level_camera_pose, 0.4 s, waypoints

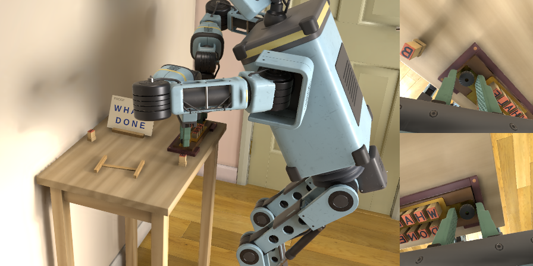R 48 825 1692, -1 100 0, 37 0 93, 33. L -10 824 1521, -1 100 1, -24 -1 97, 34. Base. Camera 863, 2 46 89, 100 -5 0
R512706673499600500537500593033 L498706630499600501476499597034 B500500500

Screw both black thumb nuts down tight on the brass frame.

R512706673499600500494500600012 L498706630499600501437499578011
